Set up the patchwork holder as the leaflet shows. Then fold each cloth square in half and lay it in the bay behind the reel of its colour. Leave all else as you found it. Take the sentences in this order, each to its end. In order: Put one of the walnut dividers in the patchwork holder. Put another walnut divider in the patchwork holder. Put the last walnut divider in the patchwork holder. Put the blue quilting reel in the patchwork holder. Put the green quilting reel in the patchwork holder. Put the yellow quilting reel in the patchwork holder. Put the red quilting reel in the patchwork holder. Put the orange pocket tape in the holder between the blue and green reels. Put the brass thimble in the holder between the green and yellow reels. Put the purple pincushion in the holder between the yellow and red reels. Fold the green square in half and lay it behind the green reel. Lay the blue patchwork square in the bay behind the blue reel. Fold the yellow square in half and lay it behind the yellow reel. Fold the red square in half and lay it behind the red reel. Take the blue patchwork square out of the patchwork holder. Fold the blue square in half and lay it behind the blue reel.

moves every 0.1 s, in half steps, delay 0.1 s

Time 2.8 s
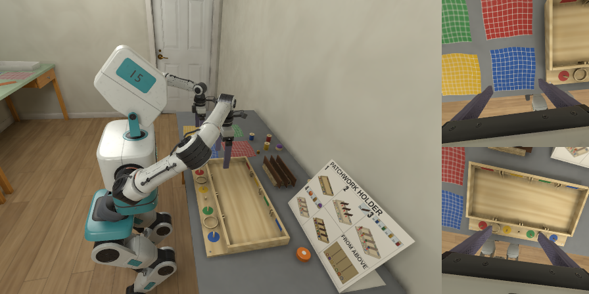C533 R510649458500600500526500403128e485595388 L477668552500600500526500403128e405597574

hold
B500500498
B501500493
B502500487
B503500480
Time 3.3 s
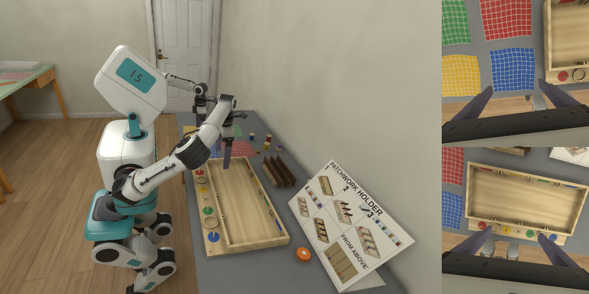C533 R510648456500600500524500403128e484595386 L479668551500600500524500403128e408597574

B503500473
L502500499 B504500466
R499500498 B505500460
B506500454
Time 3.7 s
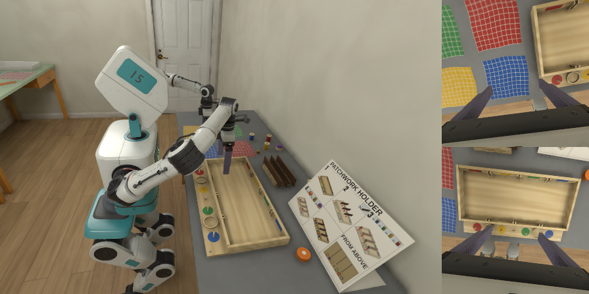C533 R511648447500600500516500401128e481595381 L489668544500600500516500401128e418597574

B506499448
B506499443
R501500497 L501500497 B507500439
B508500435
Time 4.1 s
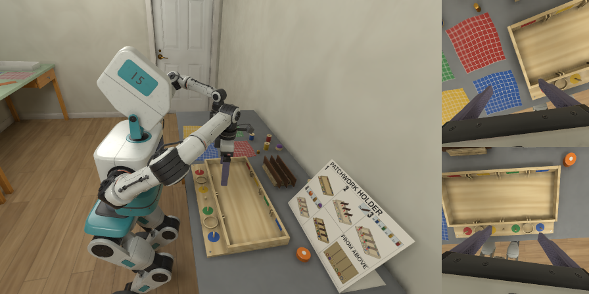C533 R511649429500600500499500400128e471595369 L505668528500600500499500400128e439597570

B509499430
B509499426
B509500424
B509500422
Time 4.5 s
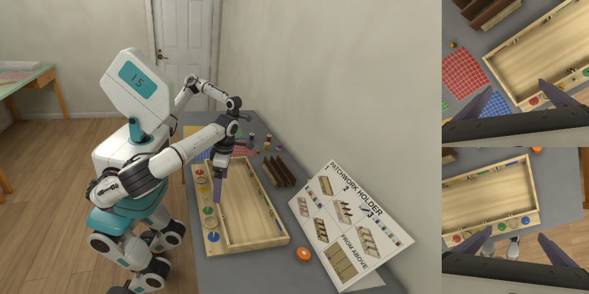C533 R506649402500600500475500403128e450595354 L525668500500600500475500403128e474597555

B510499419
R499500498 B510499418
B510499417
B510499417
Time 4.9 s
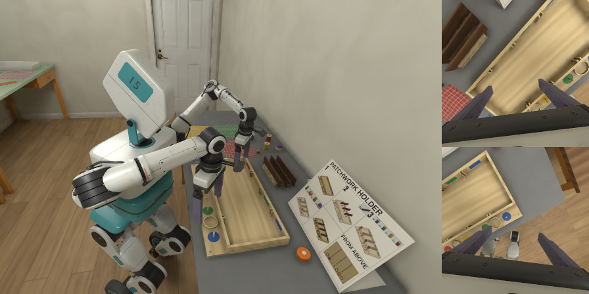C533 R496649381500600500454500411128e434595347 L536668472500600500454500411128e495597540

B510499417
B510499418
B510500420
B509500422
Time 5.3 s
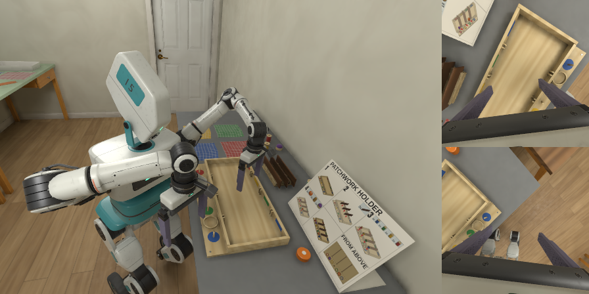C533 R479649359500600500433500426128e410595342 L541668438500600500433500426128e518597513

B509499424
B509499427
R500500500 B509499431
B508500435
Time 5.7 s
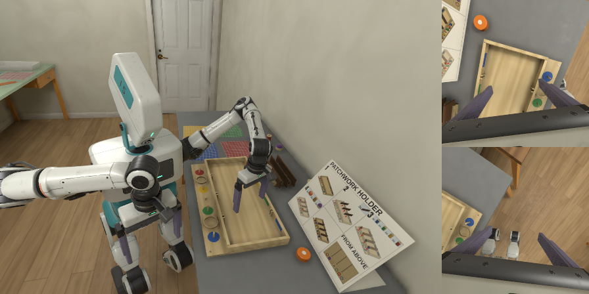C533 R460649344500600500418500443128e388595343 L538668406500600500418500443128e533597485

B507500439
B506500444
B506499450
B506500455
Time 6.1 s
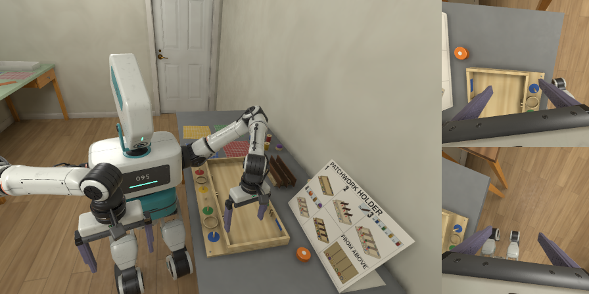C533 R442649335500600500409500459128e371595348 L530668382500600500409500459128e540597459

L501500502 B505500461
R503500501 B504500467
B503500474
B502500480
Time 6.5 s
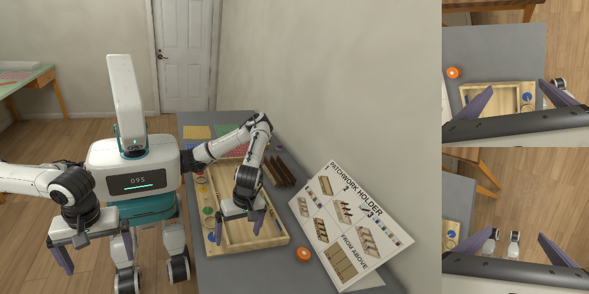C533 R431648332500600500405500470128e360595352 L523668369500600500405500469128e542597443

B502500487
L501500502 B501500494
R502500499 B496500499
B486500501
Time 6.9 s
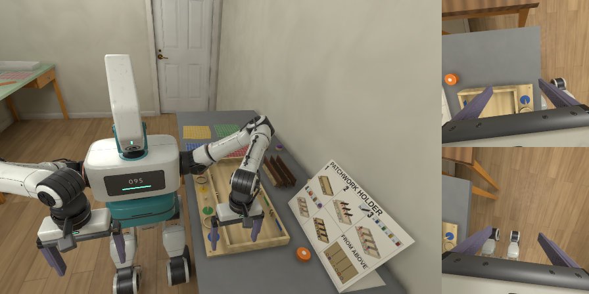C533 R427649331500600500404500473128e357595354 L521668365500600500404500473128e542597437

B473500501
B461500500
B452500500
B445500501
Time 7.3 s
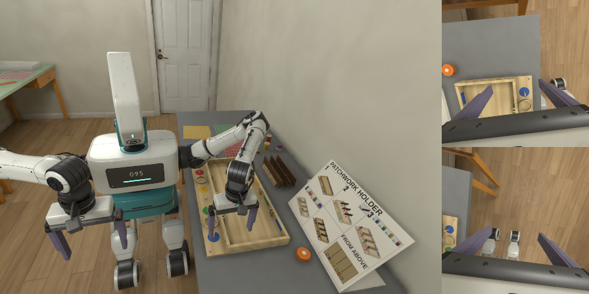C533 R424649343500600500404500473128e355595364 L518668378500600500404500472128e540597447

B440500501
B437500501
B438500501
B441500501
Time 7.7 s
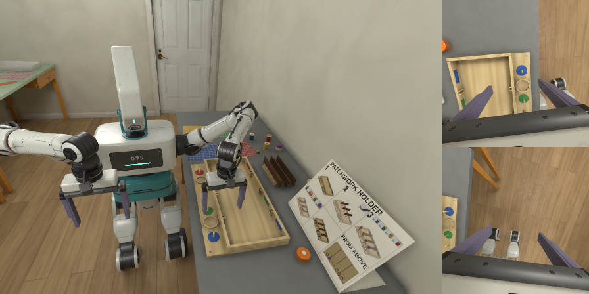C533 R417648370500600500404500472128e348595389 L510668404500600500404500472128e532597473

B446500501
B454500501
B464500501
B476500500
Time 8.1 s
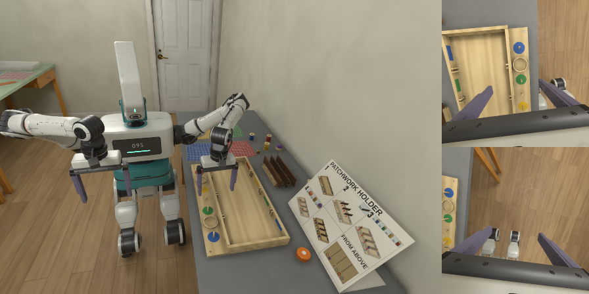C533 R411648392500600500404500472128e341595412 L504668426500600499404500472128e526597496

B488500500
hold
hold
hold
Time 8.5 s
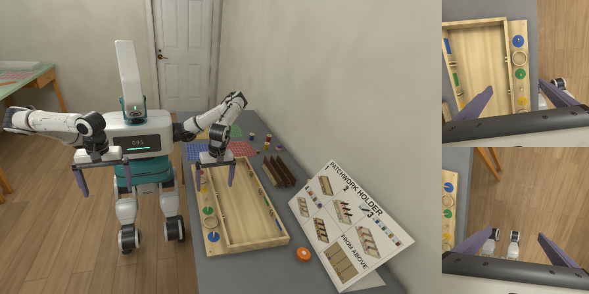C533 R410648396500600500404500472128e339595419 L503668430500600500404500472128e524597503

hold
hold
hold
L515504515500500500495
L534506531500500500487
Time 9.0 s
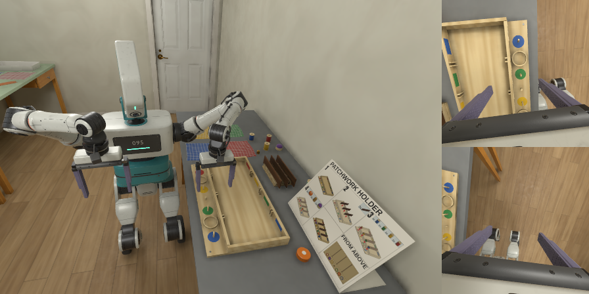C533 R410649396500600500404500472128e339595418 L504668431500600500404500472128e524597503

L550508543500502500500
L560510552500502500488
L566512558500502500500
L566512560502502499490
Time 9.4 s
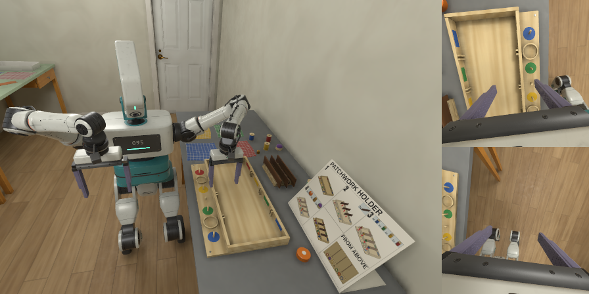C533 R410649396500600500404500472128e339595419 L515670441500600499404499473106e530605513

L569512561
L572510562502502499491
L572512562
L566512558501500497491e517598528
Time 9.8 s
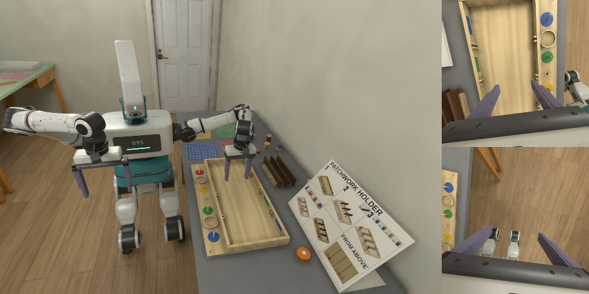C533 R410649396500600500404500472128e339595418 L532673455499600499403499474087e537627528

L547508542e510576513
L527504525504502498500e505544502
L516502517e502516504
L515502515e497496512
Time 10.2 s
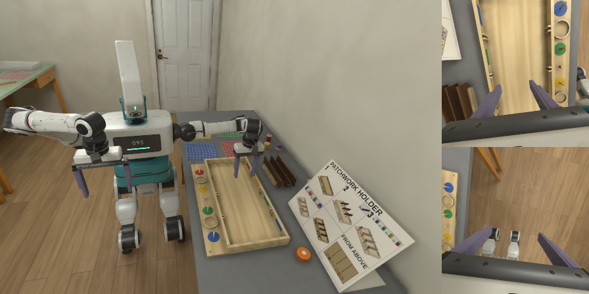C533 R410649396500600500404500472128e339595419 L539674461499600500403499475078e539639529

L517502514e496488520
L515504515e492480521
L515502515e488470527
L515504515e487470525
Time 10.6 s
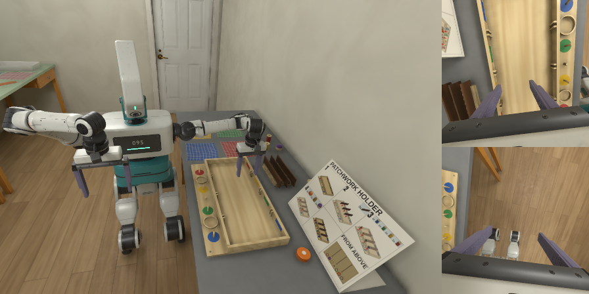C533 R410648396500600500404500472128e339595419 L543675464500600500403500475078e538637533

L515502515500500500490e486470524
L533506529500502500500e474450540
L555510550500502500481e467446548
L568510559e468460545
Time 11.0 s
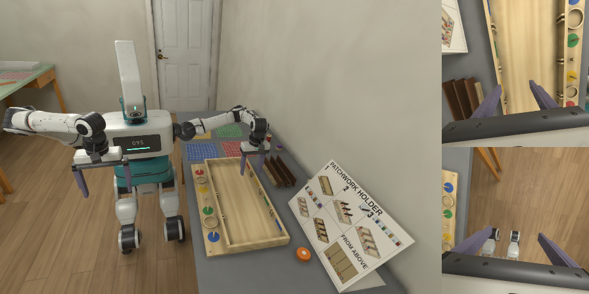C533 R410648396500600500404500472128e339595419 L549676470500600501403500476069e534629539

L571512560499502498490e474478536
L569512561
L569510561500502500491
L569510561
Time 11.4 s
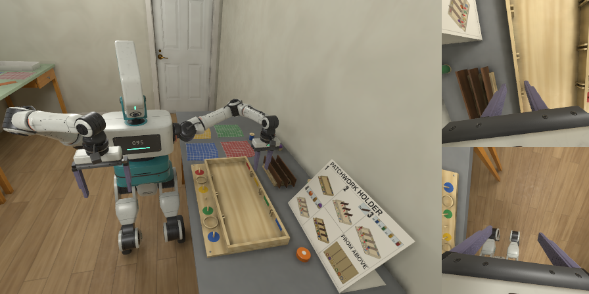C533 R410649396500600500404500472128e339595419 L566679485499600500403499477040e528623548

L568512559502502499493
L564512555501502497500
L554510548501502497497
L541506538
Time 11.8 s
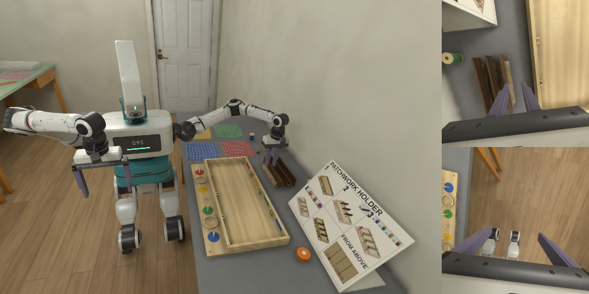C533 R410648396500600500404500472128e339595418 L580681497499600500402499479030e527623549

L529506526
L517504514
hold
hold
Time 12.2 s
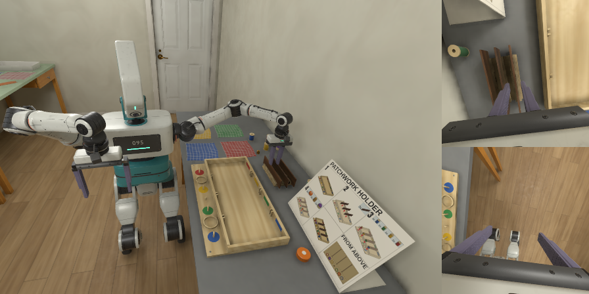C533 R410648396500600500404500472128e339595419 L585682501500600500402500479030e528624549

L500500500
hold
L500508500
L500518500
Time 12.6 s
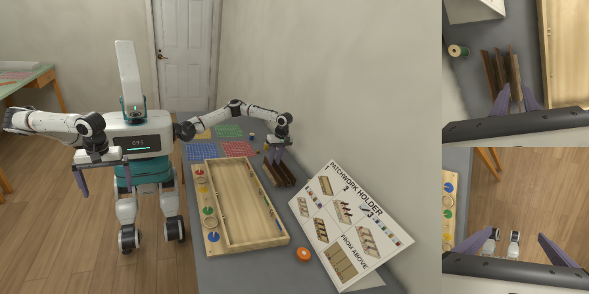C533 R410648396500600500404500472128e339595419 L585682501500600500402500479030e528624549

L500530500
L500540500
L499544498
L499542498
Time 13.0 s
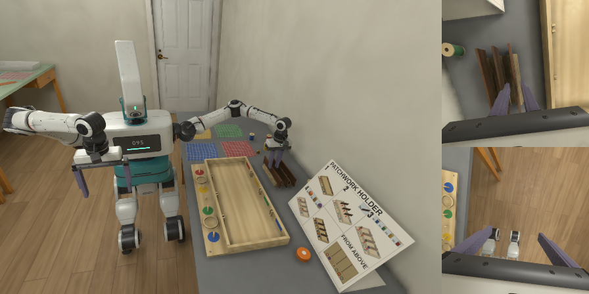C533 R410648396500600500404500472128e339595419 L585690501500600500402500479030e528625549

L498534501
L498522501
L500510500
hold
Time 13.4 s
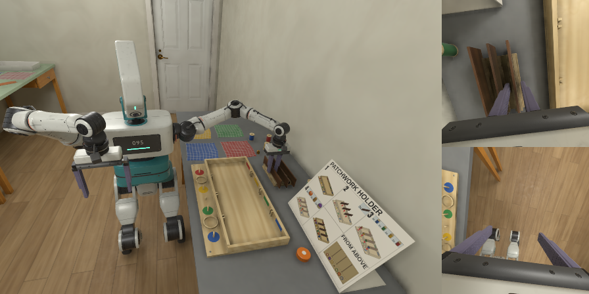C533 R410649396500600500404500472128e339595419 L585696501500600500402500479030e528625550

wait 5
L502500499
hold
L500500500
hold
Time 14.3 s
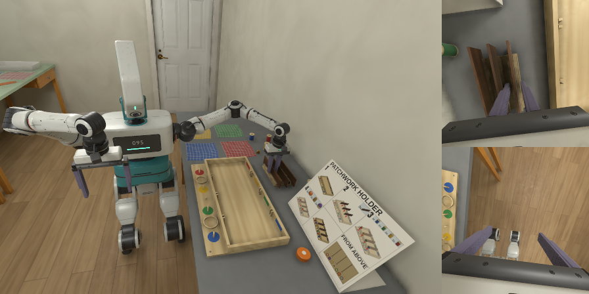C533 R410649396500600500404500472128e339595419 L585696501500600500402500479030e528626549

L500500500500500500470
hold
hold
hold
hold
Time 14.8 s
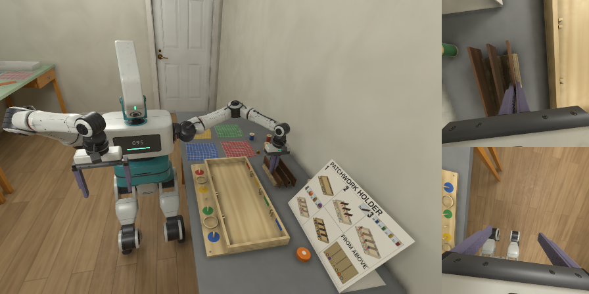C533 R410649396500600500404500472128e339595419 L585696501500600500402500479005e528626549

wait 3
L500478500
L500454500
L498436501
L497430497500498500500
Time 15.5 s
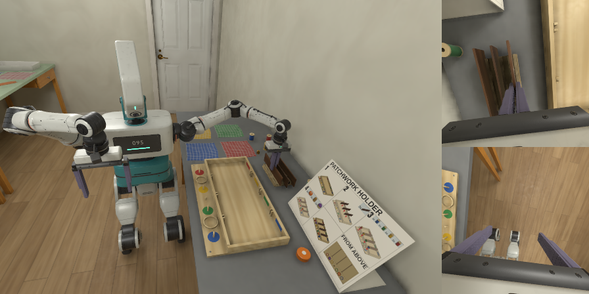C533 R410649396500600500404500472128e339595419 L585690500500600500402500479005e528625549

L489442481500490500500
L480462465501482502500
L472482451501476502500
L468494442500472500500
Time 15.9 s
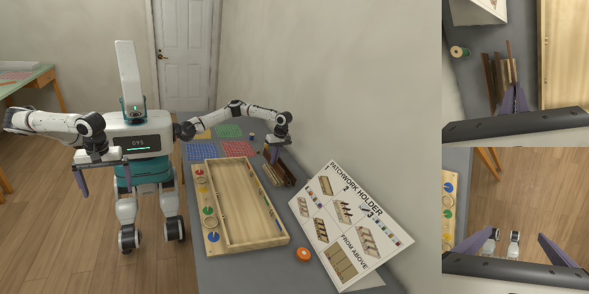C533 R410649396500600500404500472128e339595419 L582678495500600501405500470005e528624547

L466496439500470500500
L466498439498468501500
L468500442498468501500
L470500443498470501500e515508474
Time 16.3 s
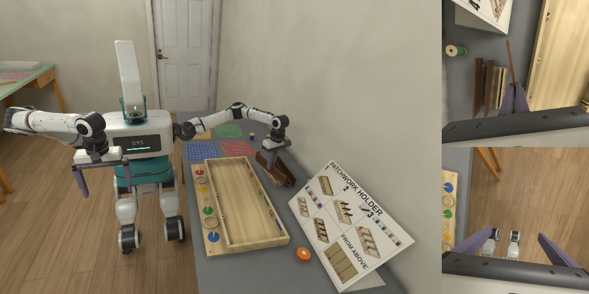C533 R410649396500600500404500472128e339595419 L573678481500600500416500446005e532626541

L473500444500470500500e511496471
L473502444500468500500e512498468
L473502444498468501500e519524465
L474502446498470501500e518524466
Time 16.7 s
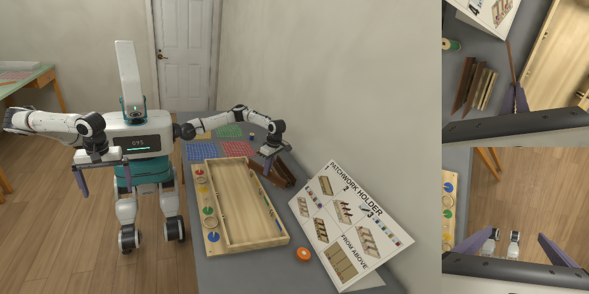C533 R410649396500600500404500472128e339595419 L567678470500600501429501429005e534626536

L474502448498470501500
L474500446500468500500
L475498443499468498500
L475500443497470499500
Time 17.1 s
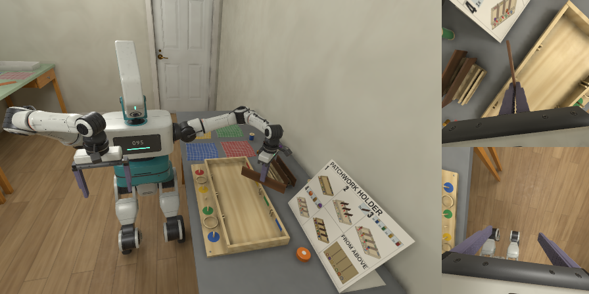C533 R410648396500600500404500472128e339595419 L562678458500600501448501415005e536625528

L474500446496470502500
L474502446498468501500
L473502444498468501500
L473500444498470501500
